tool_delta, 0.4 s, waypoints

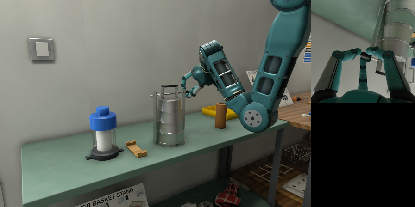R 142 150 923, -46 70 56, -82 -8 -57, 16, tips 0 -14 152, 15 9 152, -15 9 152. Base. Camera 363, 0 22 98, 100 0 0

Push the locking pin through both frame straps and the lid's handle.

R499500499500500500505t500498500i501501499m497501500
